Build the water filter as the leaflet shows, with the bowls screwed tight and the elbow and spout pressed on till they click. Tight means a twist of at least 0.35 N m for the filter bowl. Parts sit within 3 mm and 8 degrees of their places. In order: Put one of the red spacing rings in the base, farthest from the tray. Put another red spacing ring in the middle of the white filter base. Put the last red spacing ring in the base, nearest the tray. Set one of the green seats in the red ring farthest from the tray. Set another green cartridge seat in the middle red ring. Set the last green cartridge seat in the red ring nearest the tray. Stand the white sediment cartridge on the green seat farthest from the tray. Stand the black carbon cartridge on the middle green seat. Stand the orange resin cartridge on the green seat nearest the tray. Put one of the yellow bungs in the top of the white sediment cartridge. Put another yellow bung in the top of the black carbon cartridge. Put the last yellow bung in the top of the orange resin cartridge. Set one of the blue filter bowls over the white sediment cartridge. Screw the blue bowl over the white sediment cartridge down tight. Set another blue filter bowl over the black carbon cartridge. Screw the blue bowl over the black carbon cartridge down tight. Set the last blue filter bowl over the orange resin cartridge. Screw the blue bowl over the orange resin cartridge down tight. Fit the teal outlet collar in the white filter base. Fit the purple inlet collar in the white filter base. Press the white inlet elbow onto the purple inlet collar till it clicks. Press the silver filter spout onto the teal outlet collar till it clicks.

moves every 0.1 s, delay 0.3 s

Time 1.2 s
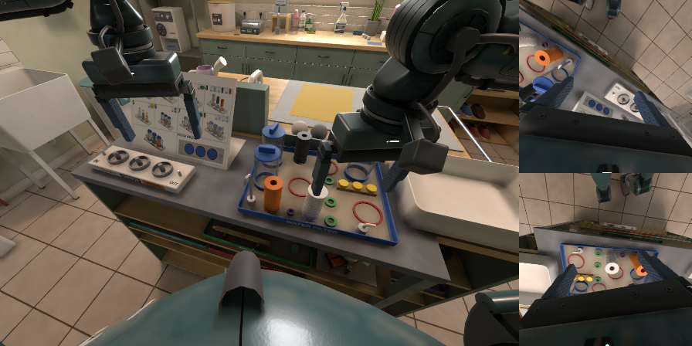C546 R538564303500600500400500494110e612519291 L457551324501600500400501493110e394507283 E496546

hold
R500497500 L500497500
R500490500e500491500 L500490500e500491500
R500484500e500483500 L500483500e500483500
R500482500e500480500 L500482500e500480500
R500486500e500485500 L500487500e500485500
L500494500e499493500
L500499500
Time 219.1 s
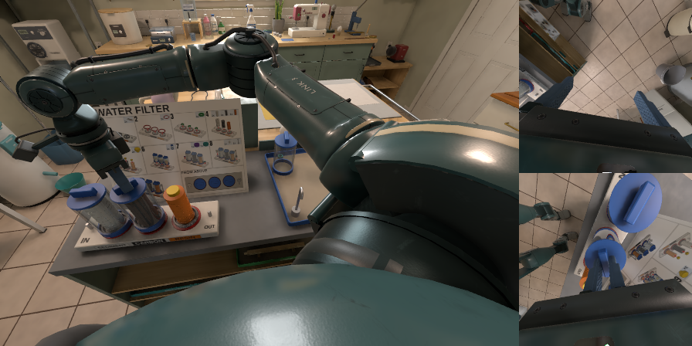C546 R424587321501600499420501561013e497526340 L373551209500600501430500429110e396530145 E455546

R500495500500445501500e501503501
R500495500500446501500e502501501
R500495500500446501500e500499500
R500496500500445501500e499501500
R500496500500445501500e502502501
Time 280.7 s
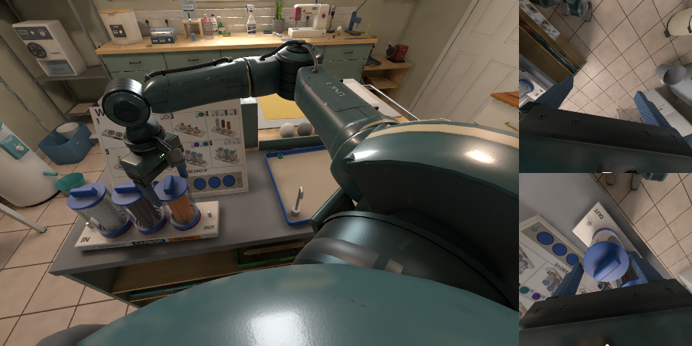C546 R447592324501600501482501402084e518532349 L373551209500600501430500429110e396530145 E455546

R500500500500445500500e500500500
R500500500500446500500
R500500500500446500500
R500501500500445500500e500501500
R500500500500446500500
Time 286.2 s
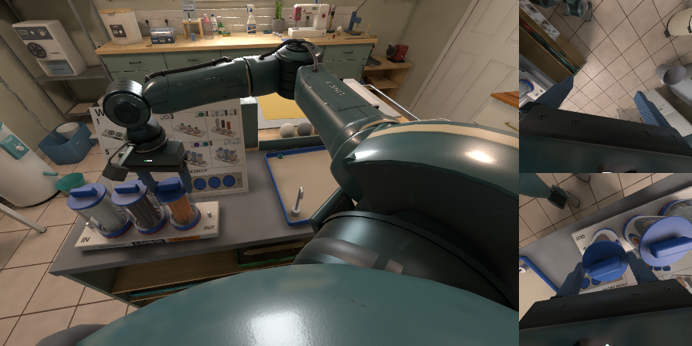C546 R447592324501600500400501504075e518532349 L373551209500600501430500429110e396530145 E455546

hold
hold
R499500500500509500500
R499500500500516500500
R499500500500519500500
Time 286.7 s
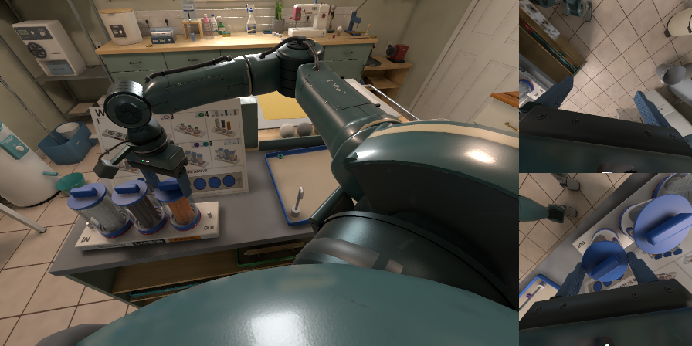C546 R447592324501600500404500529076e518531349 L373551209500600501430500429110e396530145 E455546

R499500500500521500504
R499500500500521500500
R499500500500520500500
R499500501500514500500
hold
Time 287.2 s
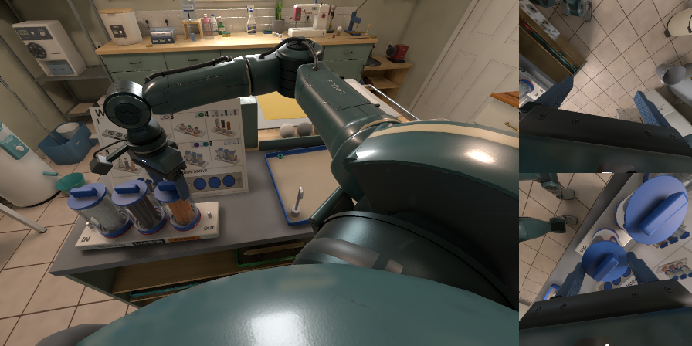C546 R447593324501600500416500555076e518531349 L373551209500600501430500429110e396530145 E455546

hold
hold
hold
R498500501500503501510
R498500501500503501509
R500500500500501500500
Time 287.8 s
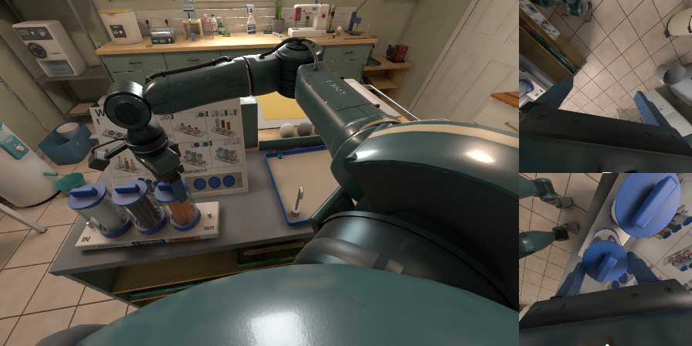C546 R448593324501600500422501563075e518531349 L373551209500600501430500429110e396530145 E455546

hold
R500498499
R500494500
R500487500
R501478500
R503468501500499500500e505483499
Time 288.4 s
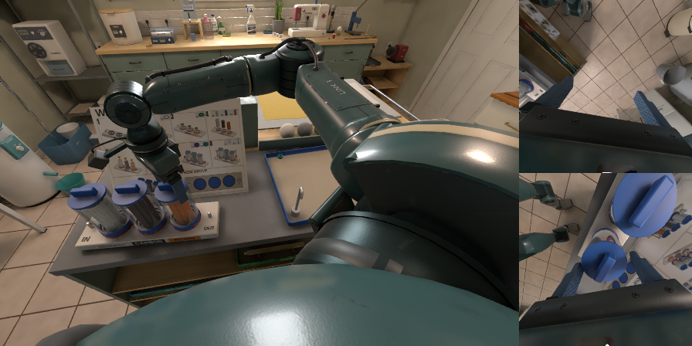C546 R447592324501600500424501565084e518531349 L373551209500600501430500429110e396530145 E455546

R508458503501498500500e507478498
R518461508501495499493e517481500
R531474516501491498500
R540491523502489498493
R542507525503488498500
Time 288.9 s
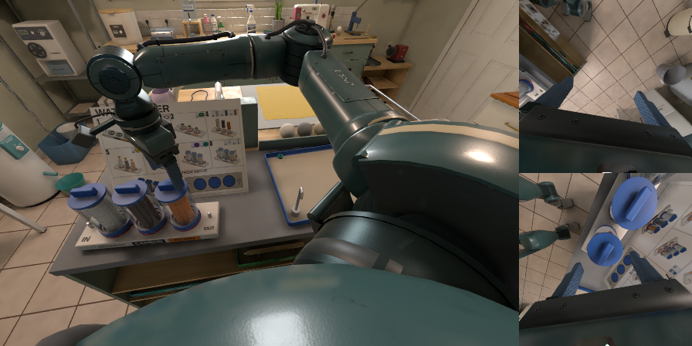C546 R449578325500600501423500564084e520524349 L373551209500600501430500429110e396530145 E455546

R541517526503488498493
R539521527503488498500
R538522528503489499493
R537522529503489499500
R536522531503488498493e539509492
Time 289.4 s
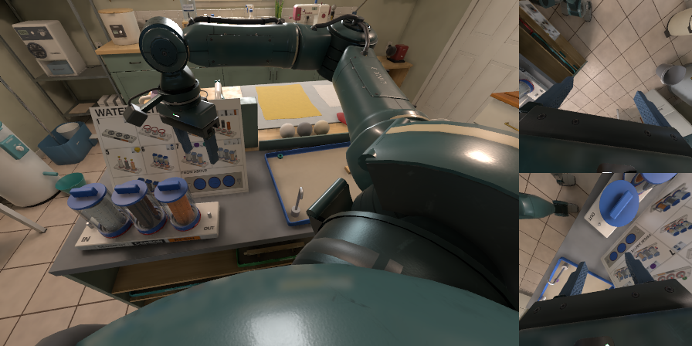C546 R469575337503600505412500547065e541525351 L373551209500600501430501429110e396530145 E455546

R535521532503488499500
R534521533503489499493
R533522534504489499500
R531522536504488499494
R530521536503488500500
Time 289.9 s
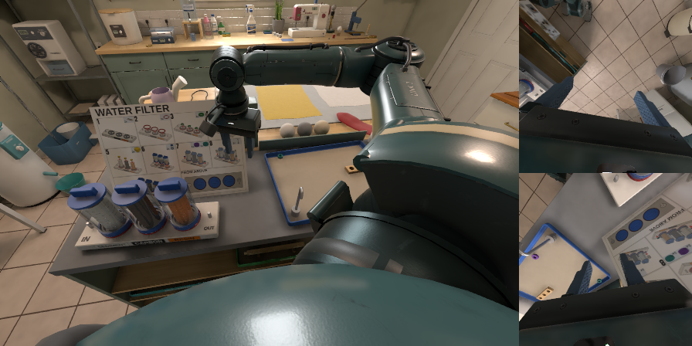C546 R489586353503599511404500526051e563532348 L373551209500600501430501429110e396530145 E455546

R529521537503489500500
R529521538504488500500
R527522539504488500500
R525523539504489500500
R523526539504489500500
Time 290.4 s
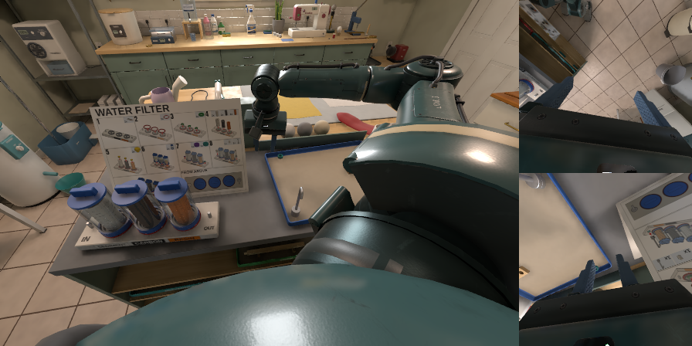C546 R505598372501599517400500505038e577537341 L373551209500600501430501429110e396530145 E455546

R520529536504490500500
R515530529503492501500
R508528518502495501500
R503521509501497500500e494500505
hold
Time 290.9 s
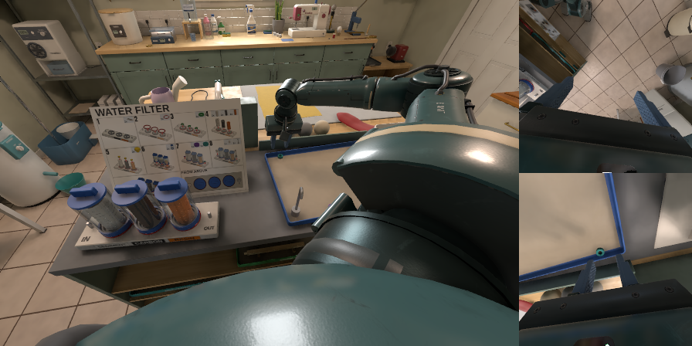C546 R520614395496597523402501482038e580540339 L373551209500600501430501429110e396530145 E455546

R499501501
R500500499
hold
hold
R499505499
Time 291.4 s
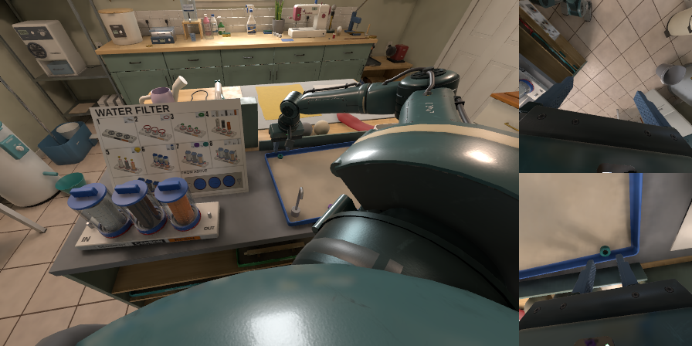C546 R521621398495597524402500478038e578540341 L373551209500600501430500429110e396530145 E455546

R499511498500501499500
R500517499
R500519500
R500514500
R500507500
hold
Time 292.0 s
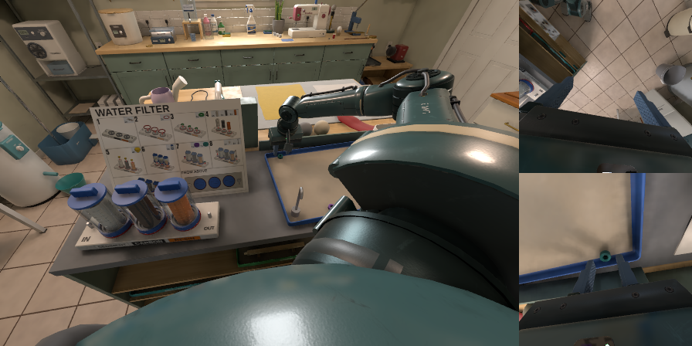C546 R521625398496597524402501479038e577541341 L373551209500600501430500429110e396530145 E455546

hold
R500500500500500500496
hold
R500500500500500500496
hold
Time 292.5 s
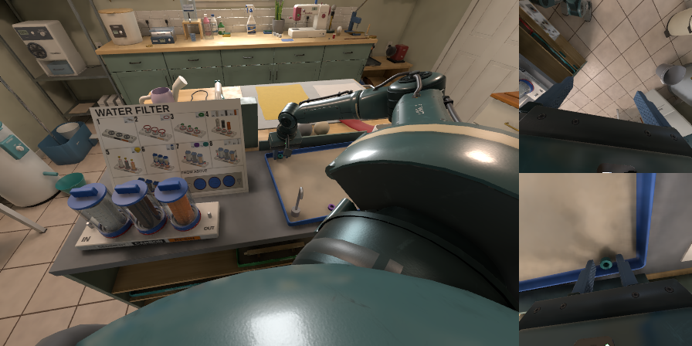C546 R521629398496597524402501479038e575542342 L373551209500600501430500429110e396530145 E455546

R500500500500500500496
hold
R500500500500500500496
hold
R500500500500500500496
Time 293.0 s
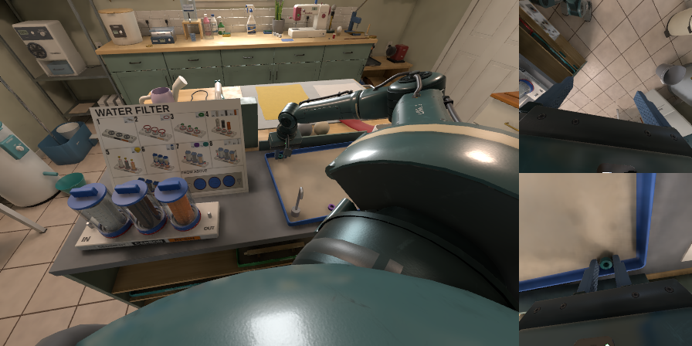C546 R521629398496597524402501479026e575542342 L373551209500600501430500429110e396530145 E455546

hold
R500500500500500500496
R500500500500500500505
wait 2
R500488500
R500474499
R499462497500499500500
R497457492499496500500
